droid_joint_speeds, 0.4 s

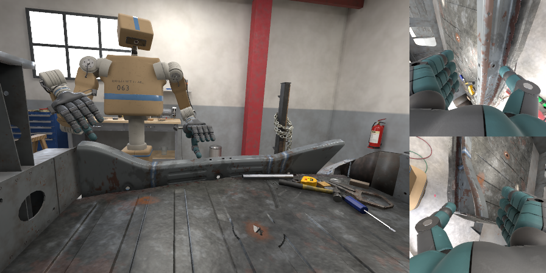R joints 17 11 122 48 -102 6, 483 -92 1092, 32 61 -73, 81 23 54, 106, tips 0 -68 181, 43 64 184, 14 64 184, -14 64 184, -43 64 184. L joints -40 20 139 -4 -49 27, 340 387 988, 78 23 -58, -57 -14 -81, 106, tips 0 68 181, 43 -64 183, 14 -64 183, -14 -64 183, -43 -64 183. Torso joints 650. Camera 1314 246 1217, -97 16 -18, 15 99 4

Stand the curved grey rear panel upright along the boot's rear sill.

[0.03, 0.17, 0.20, 0.20, -0.07, 0.25, 0.32, 0.000, 0.000, 0.000, 0.000, 0.000, 0.000, 0.000, 0.000, 0.000, 0.000, 0.000, 0.000, 0.000, 0.000, 0.000, -0.05, 0.55, 0.15, -0.02, -0.14, 0.55, 0.32, 0.000, 0.000, 0.000, 0.000, 0.000, 0.000, 0.000, 0.000, 0.000, 0.000, 0.000, 0.000, 0.000, 0.000, 0.000, 0.000]
